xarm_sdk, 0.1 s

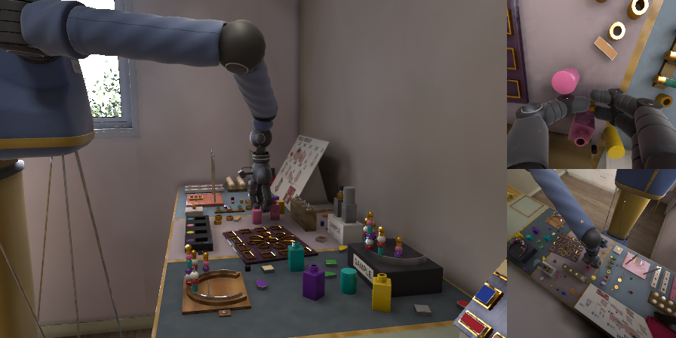R 740 -79 32, 1 3 -100, -11 99 3, 1, tips 0 -13 158, 15 7 158, -15 14 160. Camera 384 -1392 393, 24 96 -15, 97 -24 -1
arm.set_servo_cartesian([740.0, -78.5, 31.8, 178.3, 0.5, -173.9])
arm.set_gripper_position(7)
arm.move_thumb(0.0, -13.3, 158.3)
arm.move_index(15.2, 7.2, 158.0)
arm.move_middle(-15.2, 13.7, 160.4)

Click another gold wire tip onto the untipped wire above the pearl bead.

arm.set_servo_cartesian([734.2, -87.9, 66.3, 178.7, 0.5, -169.9])
arm.set_gripper_position(0)
arm.move_thumb(0.0, -9.8, 156.8)
arm.move_index(15.2, 7.8, 157.9)
arm.move_middle(-15.2, 7.7, 157.3)
